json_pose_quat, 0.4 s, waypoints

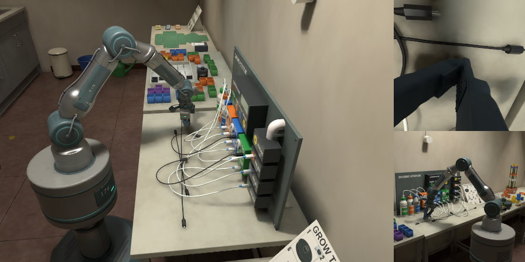R 395 458 24, -6 27 -96, -20 94 28, 0. Base. Camera 821 -759 849, -24 79 -56, 96 30 1
{"arm": {"position": [0.395, 0.458, 0.024], "rotation": [0.015, 0.103, -0.985, -0.140], "gripper": 0.000}, "base": [0.000, 0.000, 0.000]}

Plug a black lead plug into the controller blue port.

{"arm": {"position": [0.412, 0.411, 0.036], "rotation": [0.009, 0.043, -0.994, -0.097]}}
